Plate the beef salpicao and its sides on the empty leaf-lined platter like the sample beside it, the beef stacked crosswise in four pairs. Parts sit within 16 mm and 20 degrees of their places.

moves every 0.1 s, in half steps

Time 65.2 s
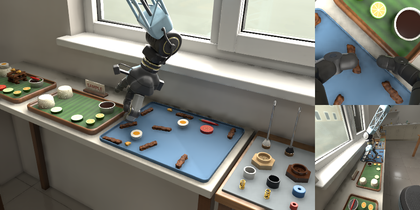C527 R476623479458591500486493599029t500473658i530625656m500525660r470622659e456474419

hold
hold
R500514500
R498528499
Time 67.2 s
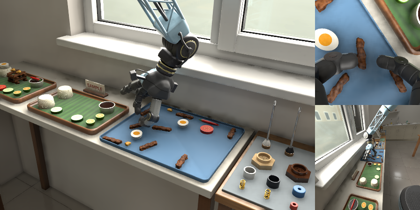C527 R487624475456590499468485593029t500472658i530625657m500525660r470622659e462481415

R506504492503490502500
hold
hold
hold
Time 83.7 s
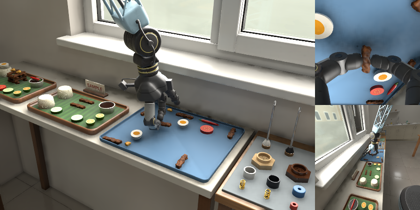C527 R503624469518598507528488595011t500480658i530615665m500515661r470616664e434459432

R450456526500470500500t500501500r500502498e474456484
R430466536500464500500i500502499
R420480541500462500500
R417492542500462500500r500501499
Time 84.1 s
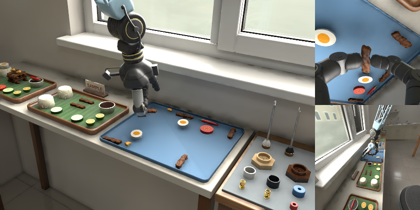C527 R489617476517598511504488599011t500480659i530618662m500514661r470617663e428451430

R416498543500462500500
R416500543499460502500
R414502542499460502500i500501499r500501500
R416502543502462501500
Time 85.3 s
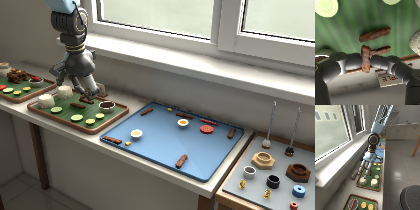C527 R436618504502598520427488568011t500480659i530619662m500514661r470619662e417448437

R450516526500464500500
R468520517500476503500
R485522507500488503500
R496514502
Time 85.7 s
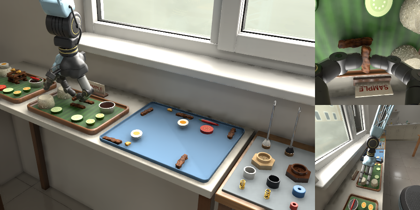C527 R428622507498598520416488553011t500480659i530619662m500514661r470619662e419452439

hold
hold
R501500498500500500500
R500500500
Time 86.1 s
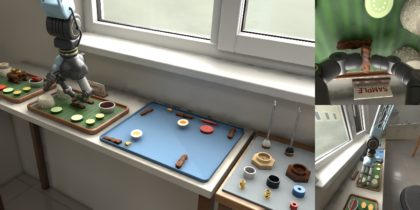C527 R428623507498598520416488552011t500480659i530619662m500514661r470619662e419453439

R500502500m500499499
R500506500t500500499m500499500
R500508500t500499500m500501500
R500506500
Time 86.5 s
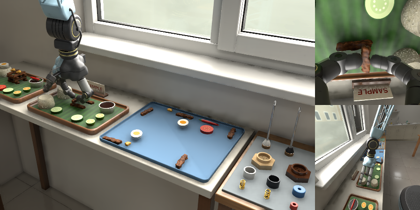C527 R428624508498598520416488552012t500480658i530619662m500514661r470619662e419454440

Rt500498500m500502500
Rt500496500i500503498m500506500r500503498
R503488500t500493500i500504497m500509500r500504496
R510468497t500495500i500504497r500504496
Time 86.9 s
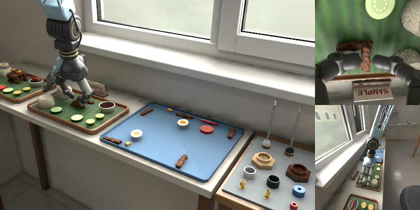C527 R428624507498598520416488552017t500477658i530621660m500518661r470621661e420453440

R532458489501498498500t500498499i500502498r500504496
R566464476501496498500r500503497e534480455
R592478467502492497500r500503497
R605490462504488498500i500501499m500500499
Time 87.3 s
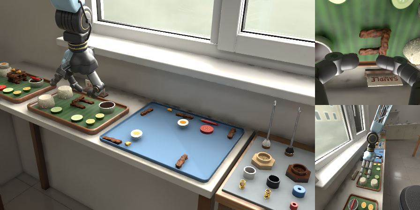C527 R440616503499598521414489550027t500474657i530624658m500524661r470618663e426449431

R608498461505486496500i500501499r500507494
R611502461506486495500
R608504461506486495500
R608504461507486497500
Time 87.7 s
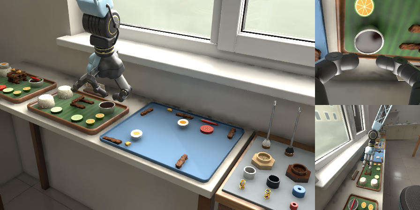C527 R463616495500597524409490540026t500474657i530624657m500524660r470624658e442453417

R608506461507486497500
R610504463508486496500
R607504463508486496500
R608504461508486496500
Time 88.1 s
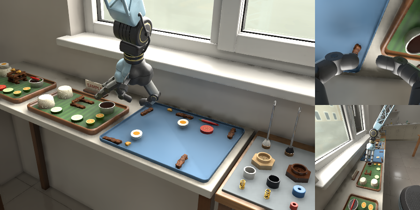C527 R483617489499596528405490530026t500474657i530624657m500524660r470625657e459461400

R608506461507486497500e559546424
R607506463507486497500
R607504463508486496500
R609504460508488496500
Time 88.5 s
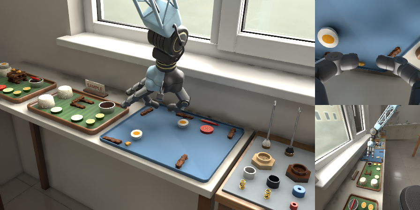C527 R506618481498594533402491520026t500474657i530624657m500524660r470625657e471472384

R608504461507488497500
R607506463508486499500
R609506464510486497500
R609506460508486496500
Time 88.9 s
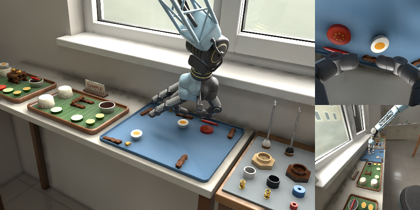C527 R529619473495593537401491509026t500474657i530625657m500524660r470625657e480487370

R601508464507488497500
R591510469507490497500
R571514476506492499500
R548516485504494498500
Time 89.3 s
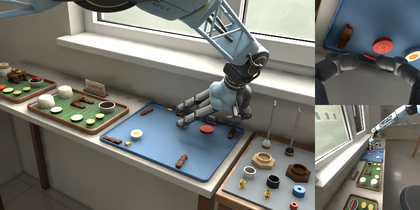C527 R550621465493591541400492499026t500474657i530625657m500524660r470625657e484503365

R525514493
R510508497
hold
hold
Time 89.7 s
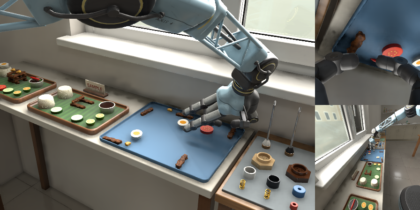C527 R555623464492590542400493497026t500474657i530625657m500524660r470625657e485507365

hold
R499512502
R499524502
R499524502
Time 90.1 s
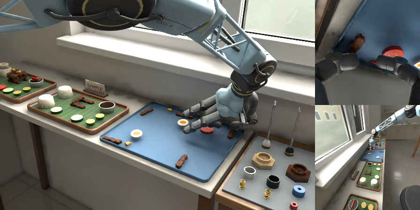C527 R555626464493590542400493497026t500474657i530625657m500524660r470625657e485508365

R498514499
R489506495
R479502488
R473502486t500500501
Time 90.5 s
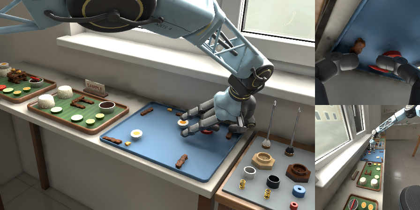C527 R553627463493590542400494498026t500474657i530625657m500524660r470625657e485507364

R472502485
R473502486
R473502486
R470502486
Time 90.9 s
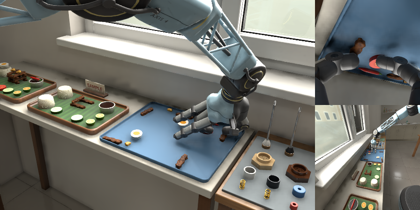C527 R547627460494590542400494498026t500474657i530625657m500524660r470625657e484503360

R470502486
R473502486
R473502486t500499501
R473502486
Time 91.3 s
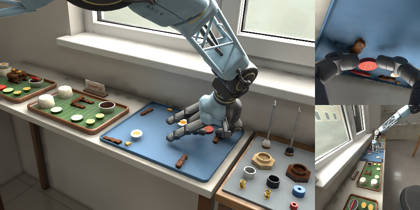C527 R542627457494590542400494498026t500474657i530625657m500524660r470625657e484498356

R475502487
R483498493
R492492497t500499501
R500486500499506502500t500500501
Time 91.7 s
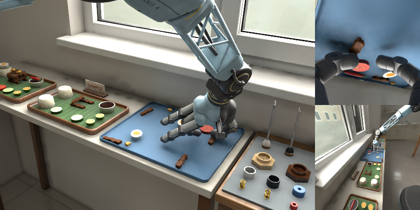C527 R538627455493590542400494498027t500474658i530625657m500524660r470625657e483496354

R504484498500512503500t500501500
R506488499500524503500
R510494497500534503500t500500499
R511494498500538503500
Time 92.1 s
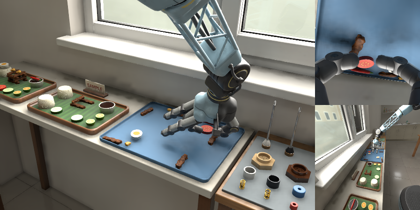C527 R540624455499590543401492514026t500474658i530624657m500524660r470625657e482491355

R511496495501538506500
R510498497502538504500
R508500499500536503500
R508500499500528503500
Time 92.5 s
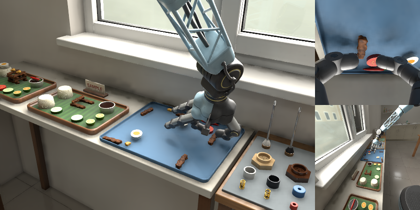C527 R542624454508590543409488540027t500474658i530625657m500524660r470625657e479484360

R508502499500516500500
R505504496500508500500
hold
hold
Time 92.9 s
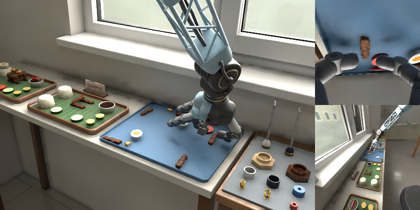C527 R543625454511590543413488548027t500474658i530625657m500524660r470625657e479483362

hold
R502514501t500502500m500499500
R502526501t500505500m500495500
R502526501
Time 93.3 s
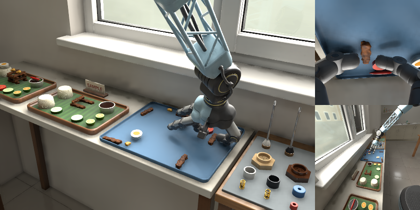C527 R543627454510590542413488548024t500475658i530625657m500523660r470625657e480485362

R500514500t500504500m500495500
Rt500503500m500495500
R500502500t500503500m500495500
Rt500503500m500495500
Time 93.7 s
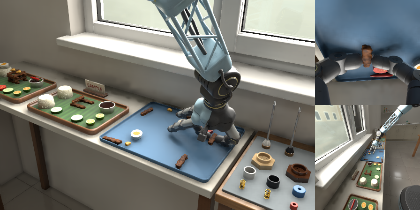C527 R544629454510590542413488548013t500480658i530625657m500516660r470625657e480487362

Rt500504500m500495500
Rt500500499m500499499
Rt500500499i500495504m500497498r500497503
Ri500493506r500495504
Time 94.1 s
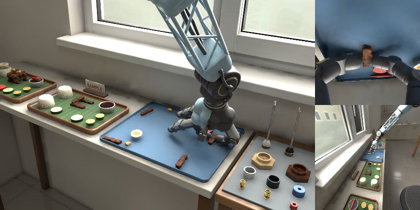C527 R544629454511590542413488548012t500480658i530622659m500515660r470624658e480487362

Rt500502499i500493506m500496498r500494505
Ri500493506m500497499r500495504
R500498500i500494504r500494504
R500494500i500497502
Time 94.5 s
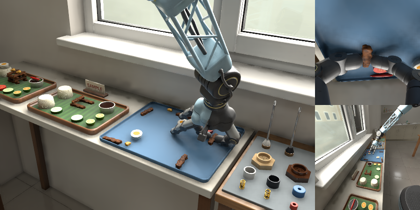C527 R544629454511590542413488548012t500480658i530614666m500515660r470616664e480487362

R500490500r500497502
R497488500t500501500i500502499r500501500
R487478505i500502498m500498499r500502499
R474468513i500502498
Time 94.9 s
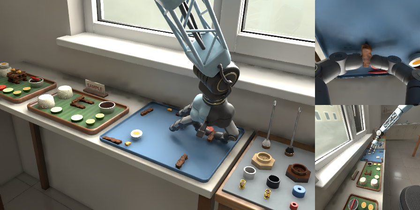C527 R542626455511590543413488548012t500480658i530615665m500515660r470616664e479484362

R447466526i500502498r500501499
R420474537
R404482545i500502499r500502498
R399486546
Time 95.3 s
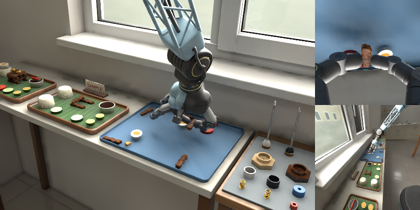C527 R528621461511590543413488548012t500480658i530617663m500515660r470617663e474473369

R398490548
R398492548499502502500
R397494549
R397494549500502500500
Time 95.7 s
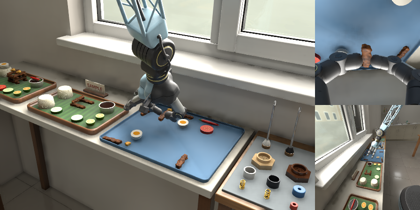C527 R503619473511590542414488549012t500480658i530618663m500515660r470618662e466463383

R398492548
R398492548
R398492548499502502500
R397494549
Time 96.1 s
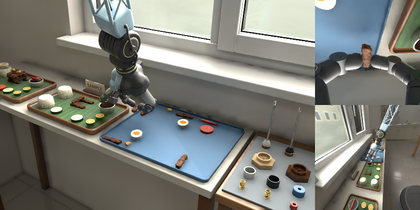C527 R485618481512590542414488550012t500480658i530618663m500515660r470618662e455454399

R397494549
R398492548
R398492548500502500500e425476575
R398494548e422480575
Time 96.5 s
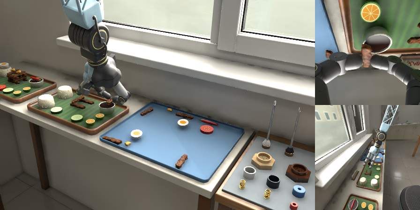C527 R463616492512590542415487551012t500480658i530618663m500515660r470618662e440449415

R398500548498502499500e421486574
R402504546e423492571
R416514539500502500500e436504563
R436524531
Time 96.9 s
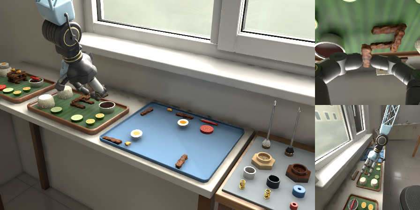C527 R441618502513590542416488552012t500480658i530618663m500515660r470618662e425447430

R464532516
R485528507
R497518500
hold
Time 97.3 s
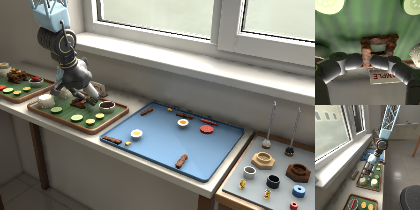C527 R438623503513590542416488552012t500480658i530618663m500515660r470618662e423451436

hold
hold
hold
R501504498i500501499
R500508497t500501500i500501500m500499500
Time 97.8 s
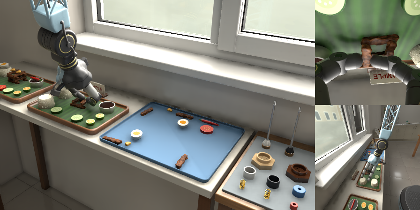C527 R438623503513590542415488552012t500480658i530618663m500515660r470618662e423452436

R500508497t500499500m500501500
R500504500i500499500
Rt500498500i500499501m500502500
R501496498t500497500i500501499m500504500r500502499
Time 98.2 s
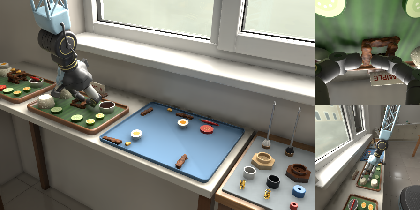C527 R438624503513590542415488552013t500479658i530618663m500516660r470618662e423452436

R505480496t500494500i500504497m500507500r500504497
R516462494t500492500i500505496m500510500r500505496
R545460485497498500500t500489501i500505496m500511500
R573472473494496501500t500490500i500503497m500511500r500503497
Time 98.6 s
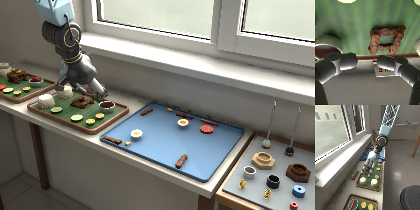C527 R444617501512591541415489551033t500470659i530624658m500527660r470623658e424448431

R594484468493494503500
R600492466490494503500i500501499
R603500465490492503500i500504496
R601504468490492503500
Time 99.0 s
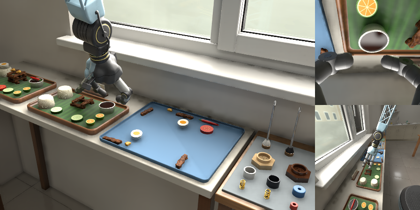C527 R465616494509593535413490547044t500465658i530622659m500532660r470624657e437449419

R603506465489492502500i500504496
R600506466489492502500e548524467
R599504467490494500500e544526470
R599506467490494500500i500504496e544530470
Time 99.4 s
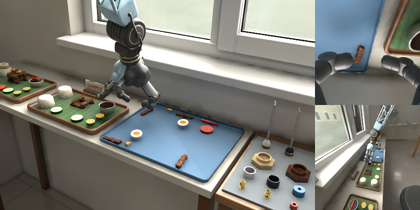C527 R486618486506596528410493543045t500465658i530622659m500532660r470624657e448454411

R600506466489492502500e542534471
R600506466489492502500
R599506467490494500500
R596508468490494500500
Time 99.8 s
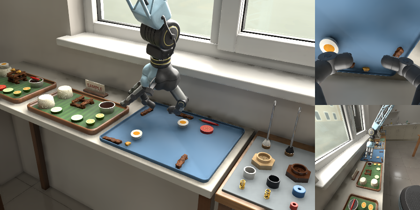C527 R507619479503598521408494539045t500465658i530622659m500532660r470624657e457462405

R587508471490494500500
R573510476491494499500
R550514484
R532516489
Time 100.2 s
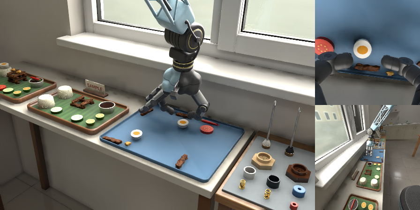C527 R520621475502599517407496535045t500465658i530622659m500532660r470624657e463471403

R515512493498500499500
hold
R499500502
hold
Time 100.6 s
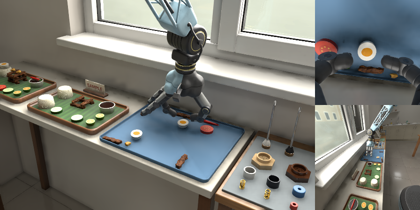C527 R522623474502599516407497535045t500465658i530622659m500532660r470624657e464472403

R500502500i500503497m500498500
R500514500500494500500t500503500m500495500
R500528500500490500500m500495500
R501526498i500503497m500495500
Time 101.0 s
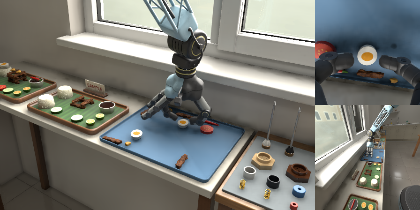C527 R522627474501599516405496531038t500467658i530621660m500528660r470624657e466475403

R500514500t500505500m500495500
Rt500505500m500495500
R500502500t500505500m500495500
Rt500504500m500495500
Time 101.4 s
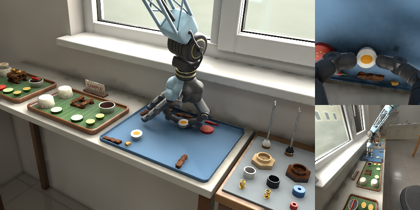C527 R523628474502599516405497531029t500471659i530621661m500523660r470624657e466476403

Rt500504499m500495500
Rt500500499m500498499r500500501
Rt500500498i500501499m500498498r500496504
Ri500499501r500494505
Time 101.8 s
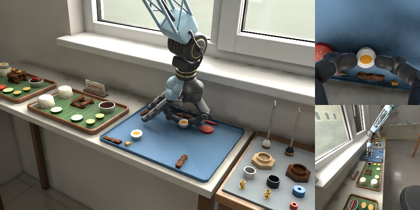C527 R523628474502599516405497531026t500472658i530620661m500521660r470623658e466476403

Rt500502499i500498502m500496499r500493506
Rt500502500m500497500r500493505
R500498500r500493505
R500496500r500496503
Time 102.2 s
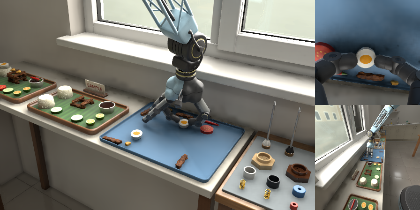C527 R523627474502599516405497531026t500472658i530618663m500521660r470614665e466476403

R500492500m500498499
R497488500500498500500t500501500i500501499r500501499
R488476504r500502499
R475466512500498500500
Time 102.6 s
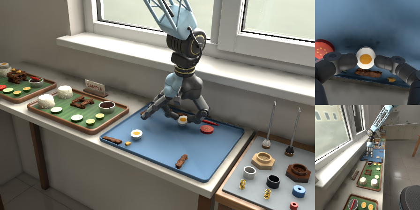C527 R521624474502599516405497531026t500472658i530619662m500521660r470616664e465474403

R448464525500490500500r500502499
R420472537497480500500i500499500r500501499
R403480544497470500500r500502498
R396484547497464500500i500499501
